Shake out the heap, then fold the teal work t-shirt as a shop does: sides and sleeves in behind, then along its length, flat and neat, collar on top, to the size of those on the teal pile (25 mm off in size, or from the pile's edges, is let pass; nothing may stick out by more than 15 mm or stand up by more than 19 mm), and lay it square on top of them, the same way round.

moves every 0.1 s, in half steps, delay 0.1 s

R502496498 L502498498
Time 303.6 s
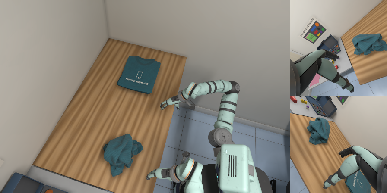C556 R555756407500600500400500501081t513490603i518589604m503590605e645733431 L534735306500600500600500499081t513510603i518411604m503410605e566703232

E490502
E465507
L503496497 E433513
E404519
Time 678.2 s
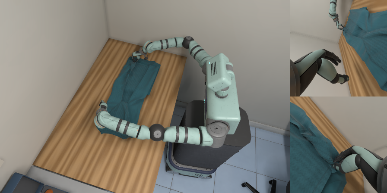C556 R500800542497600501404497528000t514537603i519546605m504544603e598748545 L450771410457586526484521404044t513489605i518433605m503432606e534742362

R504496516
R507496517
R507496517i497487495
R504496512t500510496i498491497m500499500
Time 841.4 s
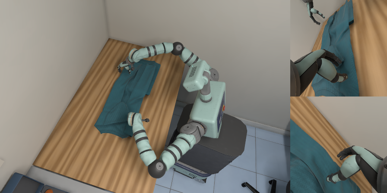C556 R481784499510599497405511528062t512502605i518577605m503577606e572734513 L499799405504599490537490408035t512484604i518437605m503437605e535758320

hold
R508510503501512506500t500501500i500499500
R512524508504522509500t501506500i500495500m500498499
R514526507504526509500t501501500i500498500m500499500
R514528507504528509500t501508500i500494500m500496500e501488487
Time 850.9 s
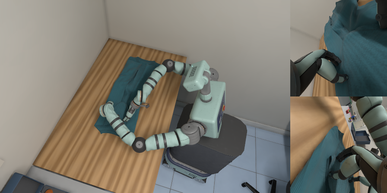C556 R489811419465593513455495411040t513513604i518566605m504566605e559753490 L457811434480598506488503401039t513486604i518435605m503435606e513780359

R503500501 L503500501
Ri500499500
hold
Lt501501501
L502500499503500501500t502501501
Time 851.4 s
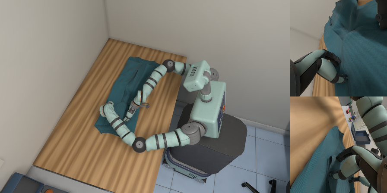C556 R489812419465593513455495411040t512513604i518566605m504566605e559753490 L458812434480598506488503401039t512486604i518435605m503435606e513781359

Rt501502500 L502500499504500500500t501498500i500502499m500501499
Rt501510499i500494499m500497499 Lt502490499i500507499m500504499
Rt502517497i500489498m500494499 Lt502483496i500511498m500506498
Rt502520496i500486498m500493499 Lt502484497i500510499m500506499
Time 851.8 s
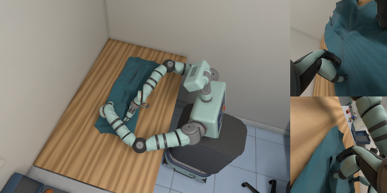C556 R489812419465593513455495411029t512521603i517561605m504563604e559753490 L458812434480598507488505401028t512480604i518441604m503438604e513781358

Rt502516496i500488498m500493499 Lt502487497i500508498m500506499
Rt501507499i500493499 Lt501496500i500504500
Rt500501500i500497500 Lm500502500
Rt500495502i500502501m500500501 Lt500504501i500499501m500499501
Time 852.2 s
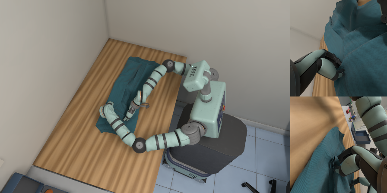C556 R489812419465593513455495411009t513532601i517552604m504556604e559753490 L457812434480598507488505401013t513471602i518446604m503444603e513781358

R503498501t499489503i500506502m500503502 Lt499508502i500495501m500497502
Rt499487503i500508502m500504502 Lt499510502i500494501m500497501
Rt500488502i500508501 Lt500510502i500494501
Rt500490501i501507501 Lt500509501i500495500
Rt501492501 Lt500508501i500497500
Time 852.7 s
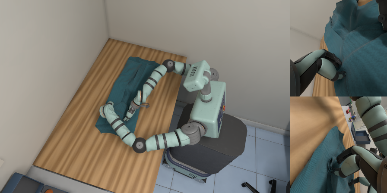C556 R489812419465593513455495411026t512521604i517558605m504560606e559753490 L458812434480598508488505401025t512478604i518441605m503441605e513781358

Ri501504500 Lt500507501i500498500
Rt501500500i500501500m500498499 Lt501501500
Rt501505499i500498499 Lt501491499i500505500m500502500
Rt501512498i500493499m500496499 Lt502483496i500510498m500505499
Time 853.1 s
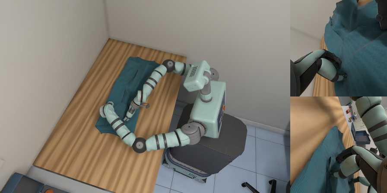C556 R489812419465593513455496411029t512518604i518559605m504559605e559753490 L458812434480598507488505401027t512479604i518439605m503441605e513781358

Rt502518496i500489498m500495499 Lt502480494i499512497m500506498
Rt502519494i500488497m500494498 Lt502484495i499511497m500506498
Rt502515495i499490497m500494498 Lt501491497i500507498m500504499
Ri499493498m500495499 Lt501494498i500506499m500503500
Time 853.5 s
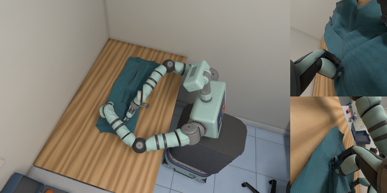C556 R489812419465593513455496411004t513535600i518550603m504553604e559753490 L457812434480598508488505401004t513464600i517448603m503447603e513781358

Rt501506499i500494499 Lt501494498m500503500
Rt501507498i500493498m500497500 Lt501492497i500508498m500503500
Rm500497500 Lm500503500
Rt501509497i500491497m500495499 Lt501491496i500509497m500504499
Lt501490496
Rt501510496i499490497
Rm500495498 Li499509497
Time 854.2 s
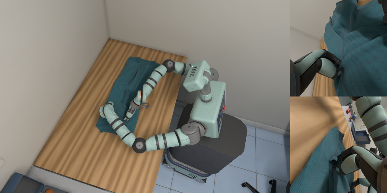C556 R489812419465593513455495411001t513536601i517549604m504549604e559753490 L458812434480598508488505401001t513464601i517449604m503451604e513781358

hold
Ri500489496 L503496501t501489496m500504499
R503496501t502511495 Li500510497
hold
Lt501488495i500511496m501504498
Lm501505498
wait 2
Lt501488495
hold
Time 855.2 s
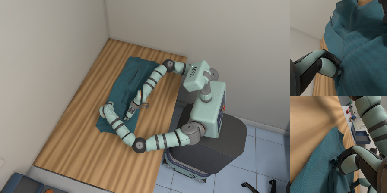C556 R489812419465593513455496411001t513536602i517549604m504549604e559753490 L458812434480598508488505401001t514464602i518449604m504451604e513781358

hold
R503490503 L503490503
R504484505 L503482503
R504480505 L504478505
R506478504 L504478505
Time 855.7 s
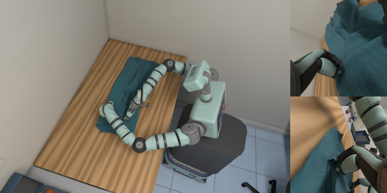C556 R489809419465593513455496411001t513536602i517549604m504549604e559752491 L458809435480598508488505401001t514464602i518449605m504451604e513780359

R506478504 L504480505
R504480505 L503480503
R503482503 L503480503
R503482503 L504480505
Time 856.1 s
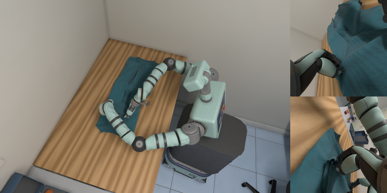C556 R489805420465593513455496411001t513536602i517549604m504549604e560750492 L458805435480598508488505401001t514464602i518449605m504451604e512778360

hold
R505494502 L504494500
hold
hold
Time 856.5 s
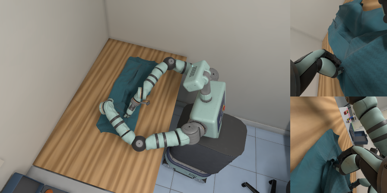C556 R489804420465593513455496411001t513536602i517549604m504549604e560749492 L458804435480598508488505401001t514464602i518449605m504451604e512777360

R503496501
hold
R503492503 L503492503
R504484505 L504484505
R506478504 L504478505
R507478506 L504476505
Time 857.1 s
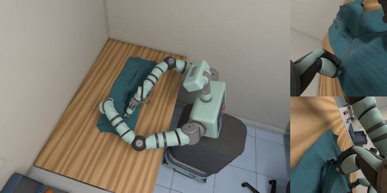C556 R490802421465593513455496411001t513536602i517549604m504549604e560749492 L458803436480598508488505401001t514464602i518449605m504451604e512777360

R505478507 L504476505
R504478505 L504478505
R504482505 L504482505
hold
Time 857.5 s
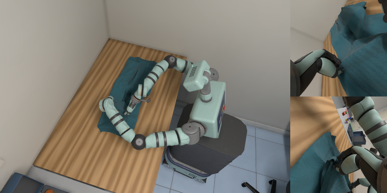C556 R490798422465593513455496411001t513536602i517549604m504549604e561746494 L458798437480598508488505401001t514464602i518449605m504451604e512774361

hold
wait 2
R504506498 L501506497
R504516494 L500516496
R504520494 L500518496
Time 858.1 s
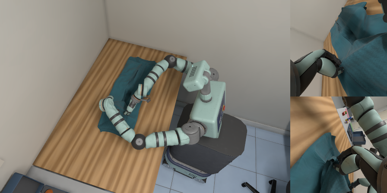C556 R490799422465593513455495411001t513536602i517549604m504549604e560747493 L458799437480598507488505401001t514464602i518449605m504451604e512775361

R504520494e496512491 L500518496
R504520494 L500520496
R504520494 L502518495
R503520497 L502518495
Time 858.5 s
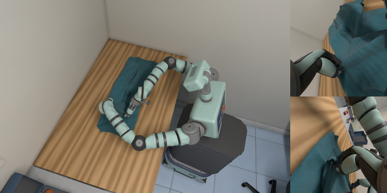C556 R490804420465593513455496411001t513536602i517549604m504549604e560749491 L457804435480598508488505401001t514464602i518449605m504451604e512778360

R503516497 L501516497
R504516498 L502514499
R506516498 L503516497
R506516498 L503516497
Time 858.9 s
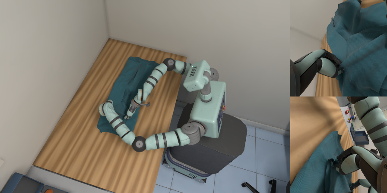C556 R490809419465593513455496411001t513536602i517549604m504549604e559752491 L457809435480598508488505401001t514464602i518449605m504451604e513780359

R504514498 L504514498
R502506499
hold
L502500499
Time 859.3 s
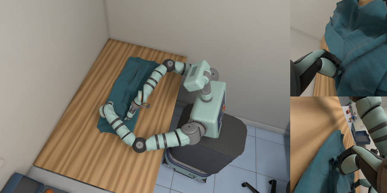C556 R490812419465593513455495411001t513535602i517549604m504549604e559753490 L457811434480598508488505401001t514464602i518450604m504451604e513781359

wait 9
Rt501510497i500490497m500496499 Lt501491496i500509497m500504499
Rt501509497i500491497 Lt501493497i500508497m500503499
R503500501t501507497i499492497m500497499 L502502499t500494498i500507498
Rt500501500i499497499m500500499 Lt499500500i499504499m499500500
Rt499494502i500502500m500503500 Lt499507502i500500501m500498501
Rt499492503i501504501m500503501 Lt499509502i500498501m500497501
Rt500489502i501507501m500505501 Lt499512502i500495501m500494501
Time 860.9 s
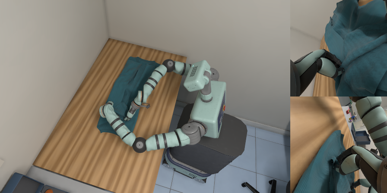C556 R490812419465593513455495411006t513531604i518549604m504551605e559753490 L457811434480598508488506401007t513469603i518449605m504450605e513781359

Rt500490501i500508501 Lt500511501m500495500
Rt500491501i500508501 Lt500509501i500495500m500497500
Rt501493501i500507501 Lt500507501
Rt501492500i500508501m500502500 Lt500508501i500495500m500498500
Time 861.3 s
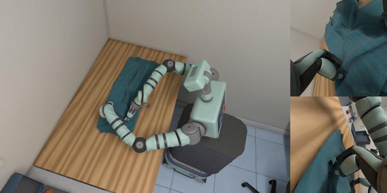C556 R490812419465593513455495411019t512523605i518555605m504554605e559753490 L457812434480598508488505401019t512477604i518444605m504445605e513781359

hold
Rt501492500i500507500m500504500 Lt500509500i500495500m500496500
Rt502494500i501505500 Lt501508500i500498500
Rt502493500i501506500m500504500 Lt501509500i500498500m500496500
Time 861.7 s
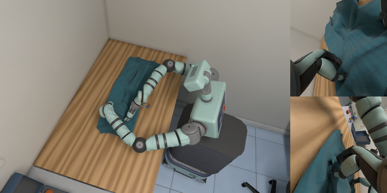C556 R490812419465593513455495411029t512518604i518562605m504558605e559753490 L457812434480598508488505401028t512482604i518440605m504442605e513781359

Lt501508500
Rt502493500i500505500m500504500 Lt501509500i500497500m500496500
hold
R503498501t502492501i500505500m500504500 Lt501508500i500496500m500496500
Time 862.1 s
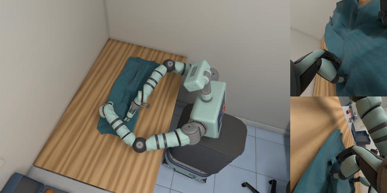C556 R490812419465593513455496411037t513514604i518566605m503561605e559753490 L457812434480598508488505401036t512486604i518438605m504438605e513781359

Ri500503500
Rt502492500m500504500 Lt502508500i500496500m500496500
Ri500499500
Rt501496500i500498500 Lt502505501
